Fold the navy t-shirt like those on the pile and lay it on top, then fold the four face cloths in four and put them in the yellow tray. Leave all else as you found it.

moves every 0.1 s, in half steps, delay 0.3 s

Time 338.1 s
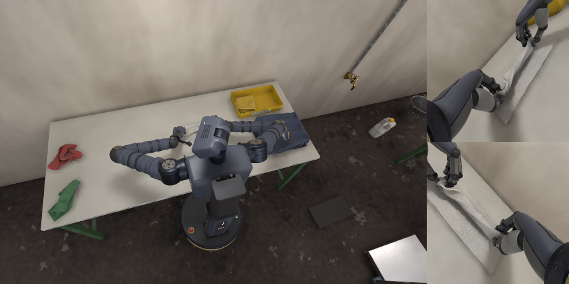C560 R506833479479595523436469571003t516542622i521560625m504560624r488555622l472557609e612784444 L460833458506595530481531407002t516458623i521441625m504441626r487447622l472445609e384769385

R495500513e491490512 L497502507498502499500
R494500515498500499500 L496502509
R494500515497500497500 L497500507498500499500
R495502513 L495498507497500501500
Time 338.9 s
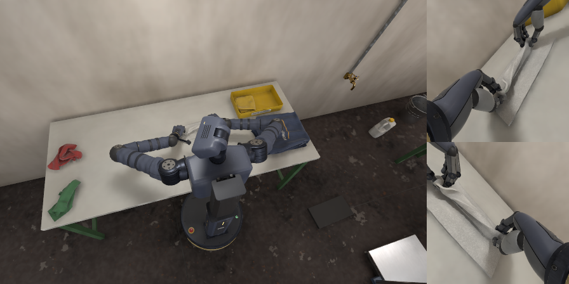C560 R505834483481596521436472571003t516542622i521560625m504560624r488555622l472557609e610782447 L459833460506596528480529406002t516458623i521441625m504441626r487447622l472445609e384768386

hold
R503498499495500496500t501508497 L501498498494498500500
R504498495492502493500t500507498i500491497m500498500 L500498496489496502500t500493498i500507498m500503498r500498500l500498500
R504498495493504491500t500503499i500494498m500499500r500502500l500502500 L500498494488496504500t499503500i500500499m500499499r500493500l500493500
R504496495490504492500t499494501i500500499m500502501r500506500l500506500 L498498493489496502500t499509501i500498500m500498499r500492500l500492500
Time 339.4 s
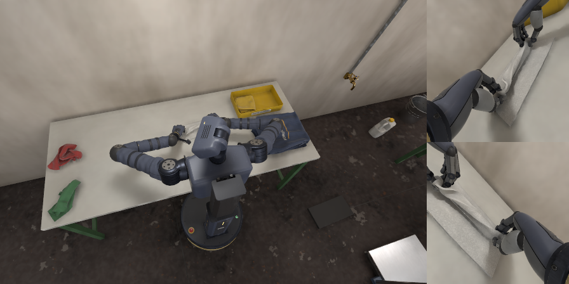C560 R504833484481596520436472571003t516542622i521560625m504560624r488555622l472557609e609782448 L459833461506596528480529406002t516458623i521441625m504441626r487447622l472445609e384768387

R503496497490504492500t499485502i499507500m500508501r500508499l500509500 L498496493487496501500t499516501i500491500m500491499r501492499l500488500
R503496497490504492500t499488502i499503500m500504501r500507500 L500496496487498501500t499511501i500495500m500496500r500495500l500495500
R504498495490502492500t499483501i500511500m500510500r500510500l500512500 L500498494489498502500t500512501i500489500m500490500r500490500l500490500
R504498495492502493500t500495501i500503500m500503500r500505501l500505500 L500498494488496504500t500503500i500497500m500497500r500494500l500496500
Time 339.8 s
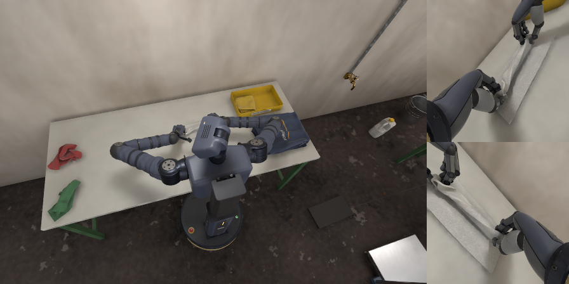C560 R505833482487598514436481574005t516541622i521560625m504560625r488558622l472559609e608780450 L459833459504598520482520404007t516462623i521440625m504440625r487441622l473439609e384766389

R502496494493504491500t500490500i500510500m500510500r500511500l501511500 L500496494486496503500t500510500i500490500m500490500r500487500l500488500
R502496494492504493500t500493500i500507500m500508500r500509500 L500496496489496502500t500507500r500491500
R501498496493502495500i500507500 L499498497493498502500
hold
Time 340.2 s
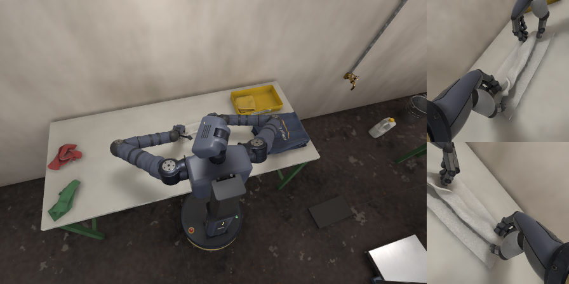C560 R506833482493599508437489577031t515524624i521569625m504569625r488568622l472572609e606778451 L459833457502599510485510402031t515476624i521430625m504430625r487432622l472429609e385763392

hold
hold
hold
hold
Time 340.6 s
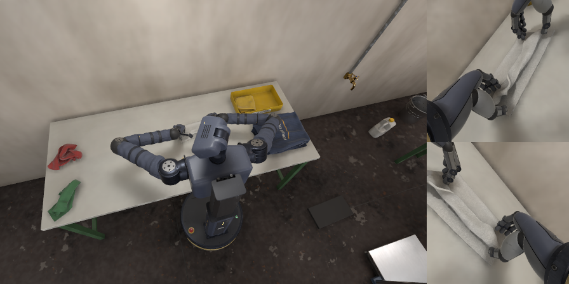C560 R507832481497600504438495578045t515517624i521577625m504577625r488577622l473579609e604777453 L458832457501600504486504401044t515483624i521423625m504423625r487423622l472421609e386761394

R500502496498502499500 L503502497498496499500
R499506491497506497500 L509504493496490500500
R501506485497510497500 L513506488496486500500e510502519
R503504482495512496500 L515504484494484500500
R503502475497510497500 L514502480496486500500
R504500472498508499500 L516502476497492501500
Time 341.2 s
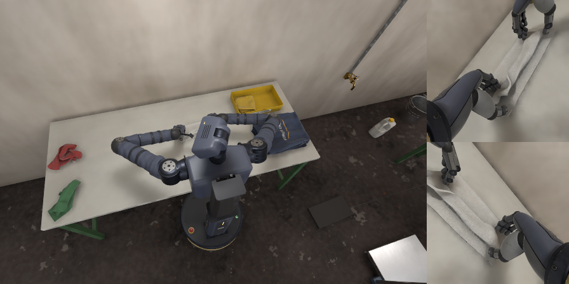C560 R507833480498600502440497580045t515517624i521577625m504577625r488577622l473579609e603778453 L459833456501600503490503401045t515483624i521423625m504423625r487423622l472421609e387762395

R506500468500506500500 L514500475500494500500
R508500469500506500500e503502497 L514500475500494500500
R510500468500506500500 L513500473500494500500
R509498469500506500500 L510498474500494500500
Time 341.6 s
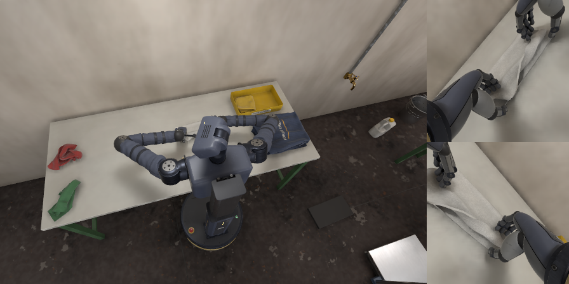C560 R508833474500600500446500584045t515517624i521577625m504577625r488577622l473579609e602779453 L462833451500600500499500400045t515483624i521423625m504423625r487423622l472421609e389763398

R508498467 L508498473
R508496467500504500500 L508496473500496500500
R508496469 L505496474
R508494473500502500500 L507494477500496500500
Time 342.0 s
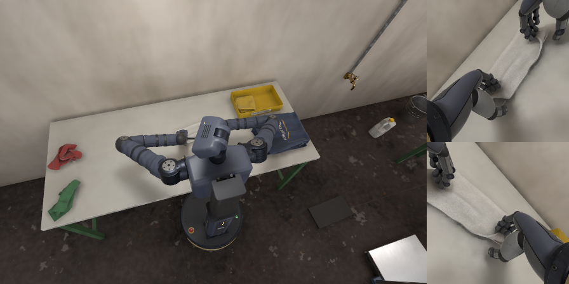C560 R510833467500600500450499587045t515517624i521577625m504577625r488577622l473579609e603781452 L465833446500600500504500400045t515483624i521423625m504423625r487423622l472421609e390765398

R509490478 L505490482
R507486481498502499500 L505486487e500488506
R506480485 L502480488e500486504
R504472489 L501474487e499484502
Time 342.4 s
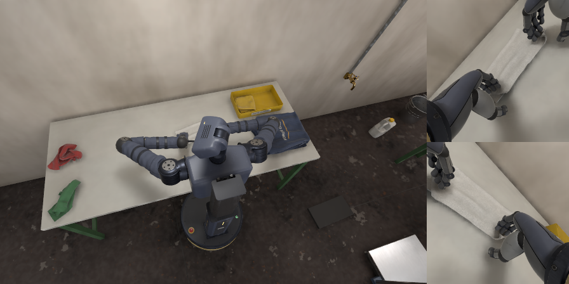C560 R511832461499600501452499588045t515517624i521577625m504577625r488577622l473579609e604782451 L466832440501600501507501400045t515483624i521423625m504423625r487423622l472421609e390767398

R505470491 L500470489e498486499
R507470494 L500470494e498486499
R503476497 L500474496
R503482499 L499482497
